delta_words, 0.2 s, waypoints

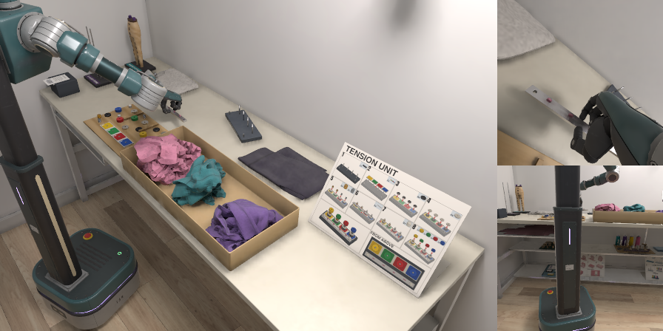R -351 968 1688, -1 100 -1, 76 1 65, 6, tips 18 32 107, 18 60 108, 6 46 62, -10 43 56, -22 41 51. Base. Camera 1827, 0 60 80, 100 0 0

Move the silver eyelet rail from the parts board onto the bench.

R right 38 down 16 away 12 tipaway 0 close 6t500510495i502490495m500500500r500499500l501500500
